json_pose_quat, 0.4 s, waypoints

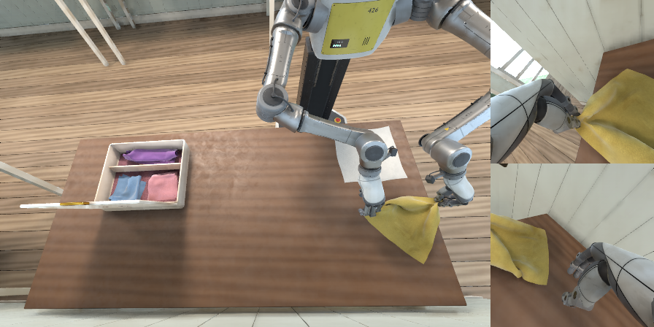R 741 -21 123, 0 0 -100, 99 14 0, 38, tips 14 24 134, 25 78 135, 7 78 135, -11 79 132. L 741 259 85, -1 0 -100, -72 -69 1, 0, tips 17 -42 136, 25 -55 136, 5 -52 136, -11 -52 132. Base. Camera 996 -382 999, -44 -7 -89, 2 100 -9
{"right": {"position": [0.741, -0.021, 0.123], "rotation": [0.001, 0.658, 0.753, -0.001], "gripper": 0.038, "thumb": [0.014, 0.024, 0.134], "index": [0.025, 0.078, 0.135], "middle": [0.007, 0.078, 0.135], "ring": [-0.011, 0.079, 0.132]}, "left": {"position": [0.741, 0.259, 0.085], "rotation": [0.002, 0.920, -0.393, -0.002], "gripper": 0.000, "thumb": [0.017, -0.042, 0.136], "index": [0.025, -0.055, 0.136], "middle": [0.005, -0.052, 0.136], "ring": [-0.011, -0.052, 0.132]}, "base": [0.000, 0.000, 0.000]}

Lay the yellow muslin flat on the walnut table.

{"right": {"gripper": 0.037, "thumb": [0.014, 0.023, 0.134]}, "left": {"position": [0.678, 0.269, 0.088], "rotation": [0.003, 0.913, -0.409, -0.003], "thumb": [0.020, -0.068, 0.125], "index": [0.022, -0.041, 0.130], "middle": [0.005, -0.044, 0.132], "ring": [-0.011, -0.052, 0.131]}}
